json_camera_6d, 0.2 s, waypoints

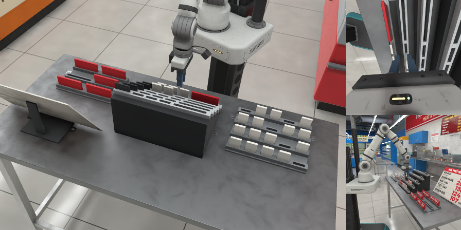R 30 -128 1305, -3 72 69, -34 65 -68, 20. Base. Camera 957, 3 -71 -70
{"arm": {"position": [0.030, -0.128, 1.305], "rotation": [0.939, 0.259, -0.225, -0.342, 0.645, -0.683], "gripper": 0.020}, "base": [0.000, 0.000, 0.000]}

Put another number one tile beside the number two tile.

{"arm": {"position": [0.129, -0.115, 1.297], "rotation": [0.940, 0.258, -0.225, -0.341, 0.649, -0.680], "gripper": 0.020}, "base": [0.000, 0.000, 0.000]}
